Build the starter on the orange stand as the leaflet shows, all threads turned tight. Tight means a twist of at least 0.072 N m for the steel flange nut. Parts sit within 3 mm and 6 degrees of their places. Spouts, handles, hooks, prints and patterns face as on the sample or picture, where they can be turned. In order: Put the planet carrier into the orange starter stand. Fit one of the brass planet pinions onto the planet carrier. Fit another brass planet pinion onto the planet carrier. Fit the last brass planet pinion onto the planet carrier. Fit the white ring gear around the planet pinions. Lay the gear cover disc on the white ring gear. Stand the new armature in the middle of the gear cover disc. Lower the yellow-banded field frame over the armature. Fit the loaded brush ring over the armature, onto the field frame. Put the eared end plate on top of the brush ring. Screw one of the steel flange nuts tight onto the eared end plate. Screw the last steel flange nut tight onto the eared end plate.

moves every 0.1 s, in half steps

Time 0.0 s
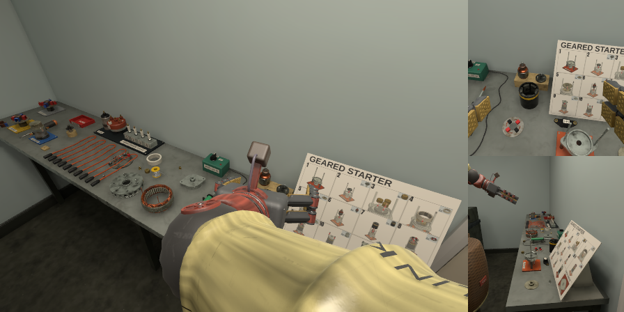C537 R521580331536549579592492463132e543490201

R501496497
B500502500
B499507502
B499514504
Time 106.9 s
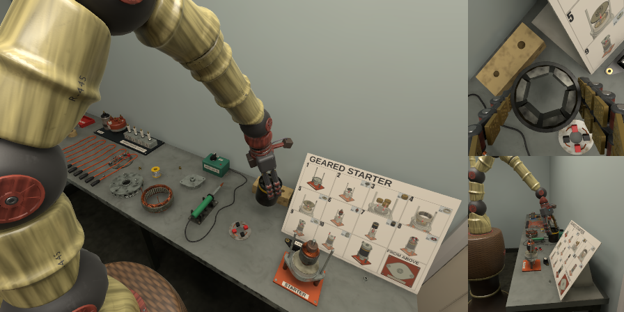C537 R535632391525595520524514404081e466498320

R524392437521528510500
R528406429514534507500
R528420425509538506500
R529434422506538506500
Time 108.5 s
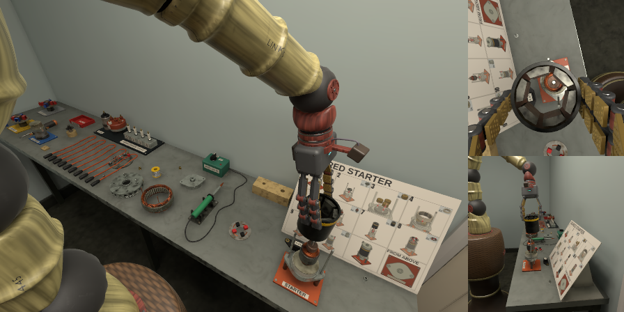C537 R554603337525596485434505425081e456489298

R508572471480518499500
R502590485
R498586497
R496564498
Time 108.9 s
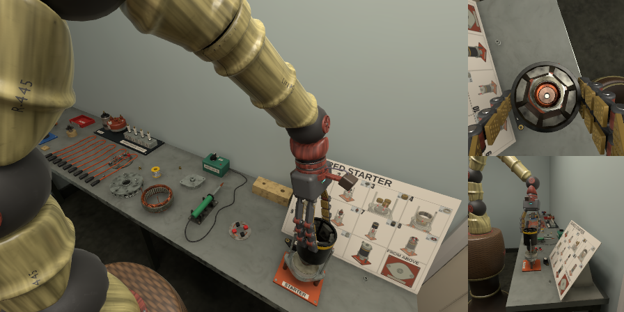C537 R555622334524594477430500429081e466493304

R494540499
R497512499
R497498502
hold
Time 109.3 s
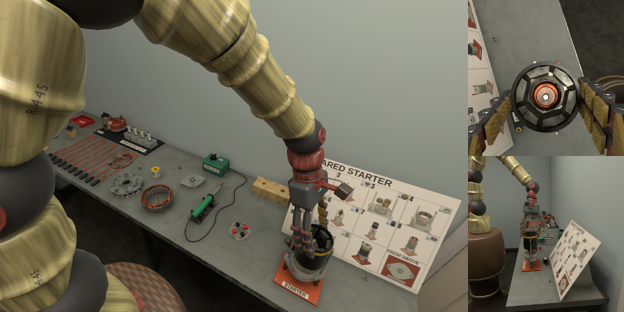C537 R555626334524594477430500429081e469495306

hold
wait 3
R496490500
R494488502
hold
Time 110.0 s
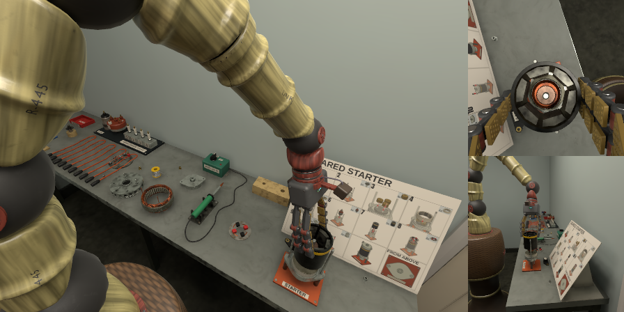C537 R555626334524594477430500429081e469495306

hold
R497492499
hold
R497494499499500498500
R496498500
R496500500
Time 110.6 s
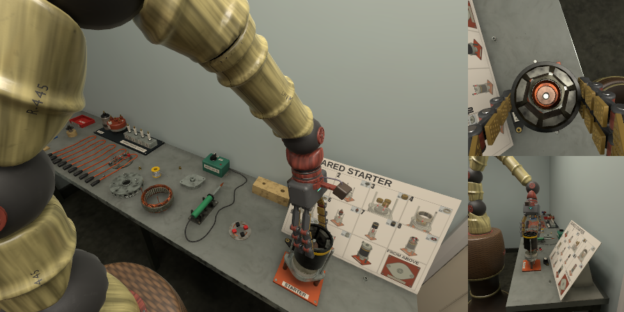C537 R555626334525594476430501429081e469495306

R496502500
R496504500
R496504500
R496504500
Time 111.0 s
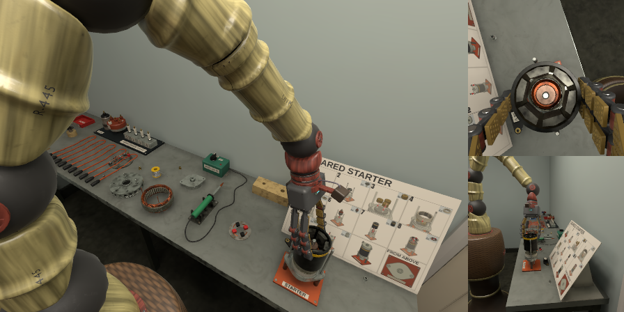C537 R555629334524594476430500429081e470496307

R497502499
R497502499
R497502499
R497502499
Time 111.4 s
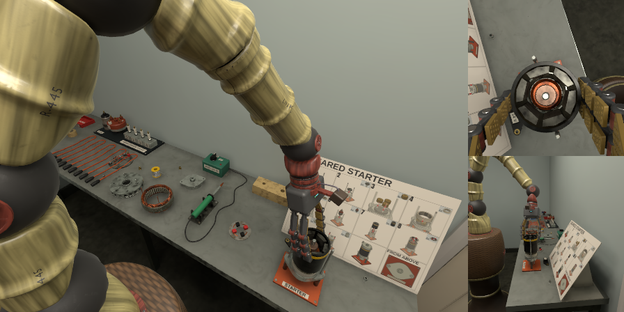C537 R555631334524594476430500429081e472497308

R496502500
R496502500
R496504500
R497504499
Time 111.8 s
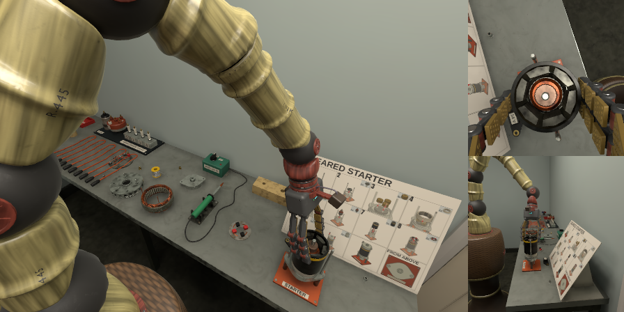C537 R555634334525594476430500429081e473498309

R497504499
R497502499
R496504500
R496504500
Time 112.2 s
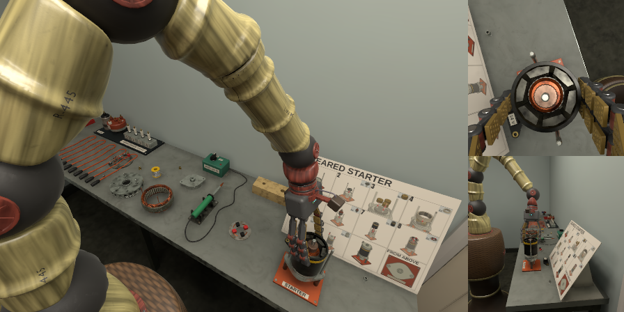C537 R555636334525594476430501429081e474498310

R496504500
R497502499
R497502499
R497502499
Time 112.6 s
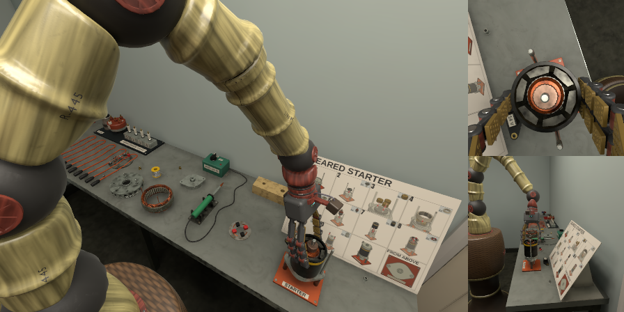C537 R555638334525594476430501429081e475499310

hold
hold
R496494500
R496498498500500500510
hold
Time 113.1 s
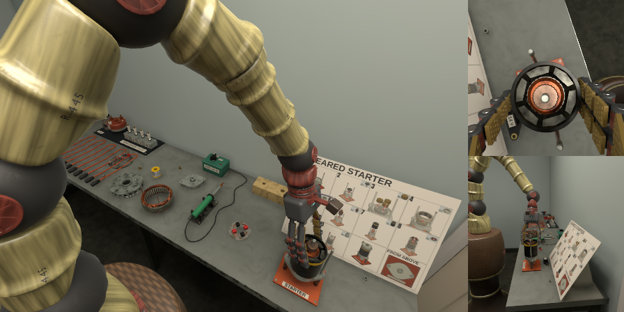C537 R555638334525594476430500429081e475499310

hold
hold
hold
R497496499
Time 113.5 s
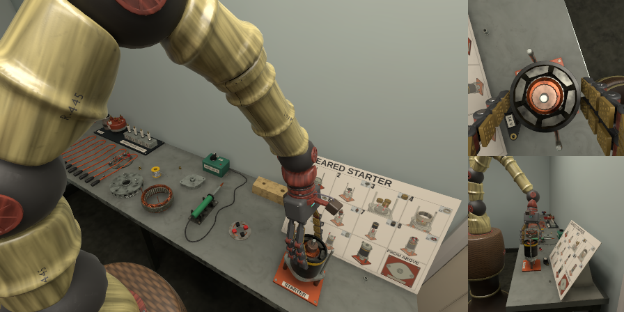C537 R555639334525594476430500429091e475500311

hold
hold
R497494499
R497480499
R497460499
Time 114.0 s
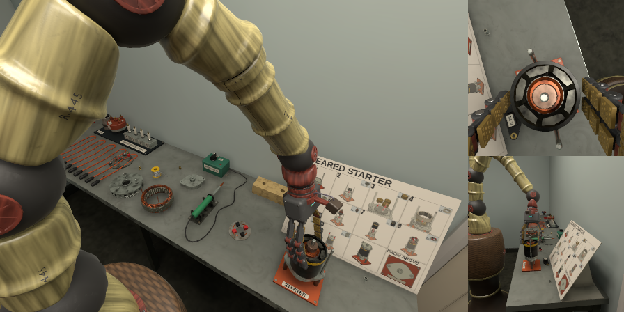C537 R555638334525594476430500429091e475499310

R495438503504500500500
R488426508510502501497
R472440523522504500500
R454468539532508501495
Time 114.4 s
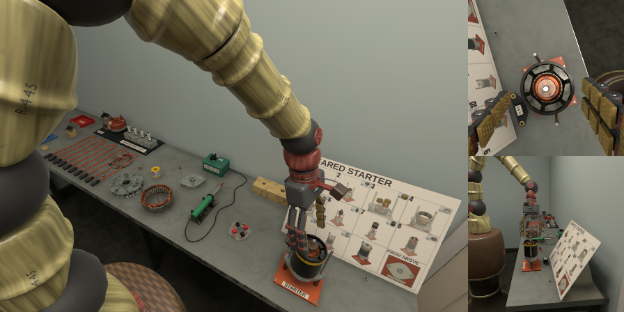C537 R552625337525595483429506430091e466494304

R444502550538508500500
R444522553540508500500
R440536555540510500494
R437540557536510501494
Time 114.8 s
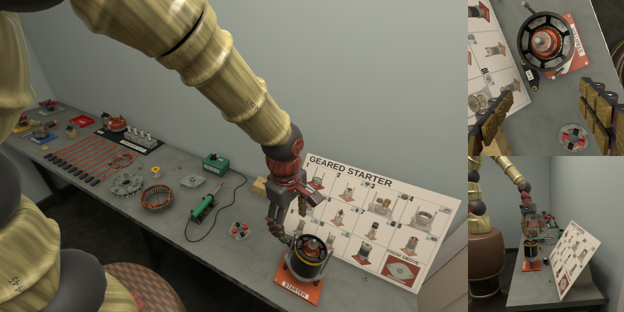C537 R541628347525597507425524439083e459492300

R428546563528512503500
R423550566519514507497
R420552568508516512500
R420554568496518517497
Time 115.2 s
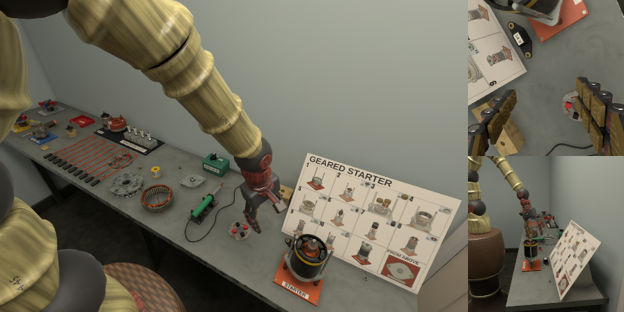C537 R527638360523596517418528450077e458493304

R425556565487518525500
R431560556482514528500
R445572545482512528500
R457580530485508524500
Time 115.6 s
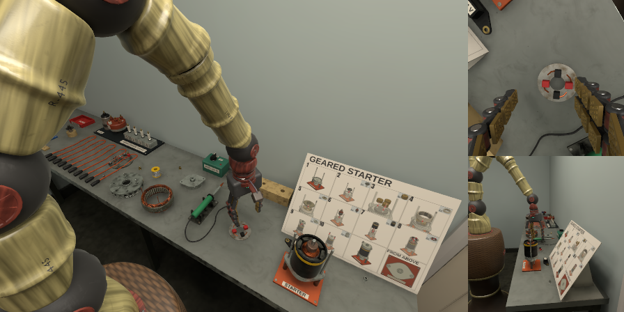C537 R513650372508600504410509457074e466500319

R475572513491506515500
R488550503495502508500
R496524498
hold
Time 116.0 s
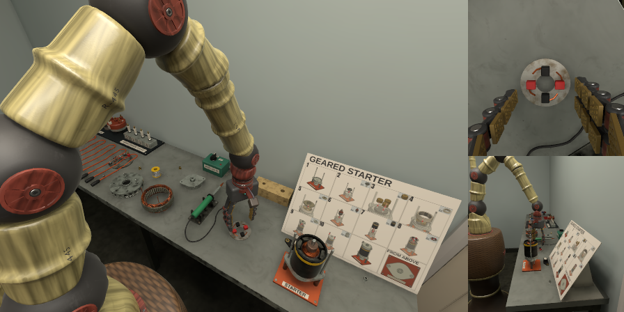C537 R510662374501600499409500459074e472506329

hold
hold
hold
hold
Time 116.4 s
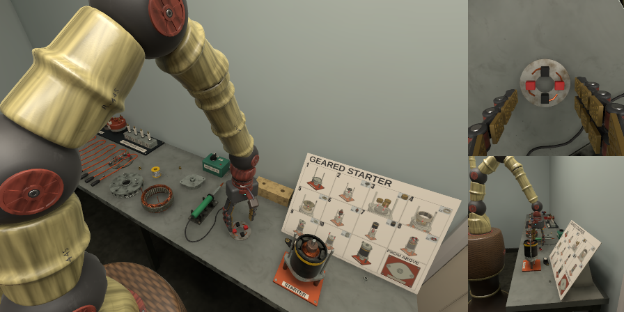C537 R510662374501600499409500459074e472506329

hold
R501498497
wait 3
R502508499503502501500
R502520499503506501500
